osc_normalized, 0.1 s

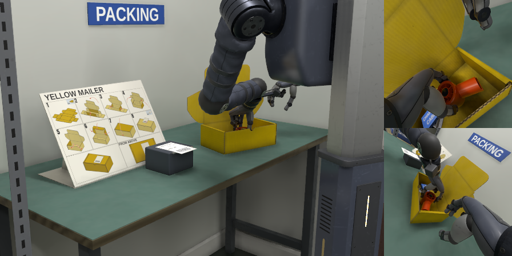R 553 -244 145, 12 25 -96, 39 88 27, 44, tips 15 17 125, 24 76 126, 6 76 126, -10 40 66, -21 39 59. L 550 -76 47, 0 0 -100, -100 -2 0, 55, tips 14 -11 124, 24 -80 125, 6 -81 126, -10 -43 56, -22 -42 51. Base. Camera -951 845 486, 88 -41 -23, -42 -91 0

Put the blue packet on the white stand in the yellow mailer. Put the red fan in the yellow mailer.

[0.000, 0.000, 0.000, 0.000, 0.000, 0.000, 0.26, -0.003, 0.009, 0.000, 0.000, -0.016, 0.000, 0.000, -0.016, 0.000, 0.000, 0.000, 0.000, 0.000, 0.000, 0.000, 0.000, 0.000, 0.000, 0.000, 0.000, 0.000, -0.22, -0.001, 0.012, 0.000, 0.001, -0.008, -0.001, 0.000, -0.014, 0.000, 0.000, 0.000, 0.000, 0.000, 0.000, 0.000, 0.000, 0.000, 0.000]
